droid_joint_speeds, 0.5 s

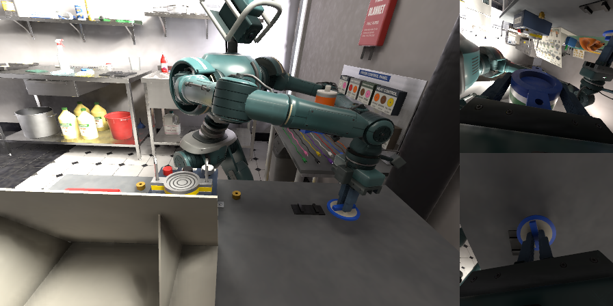R joints 97 25 -105 71 -80 81 -10, 564 -147 894, 0 0 -100, 81 -58 0, 11. L joints 73 49 -82 100 -13 56 88, 401 30 1024, -30 -95 -4, 95 -30 -1, 94. Torso joints 340. Base. Camera 627 -689 1253, -58 68 -45, 75 66 5

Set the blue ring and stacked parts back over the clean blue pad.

[0.25, 0.09, 0.13, 0.25, 0.12, 0.27, -0.09, 1.00, 0.00, 0.00, 0.00, 0.00, 0.00, 0.00, 0.00, 0.24, 0.000, 0.000, 0.000, 0.000]
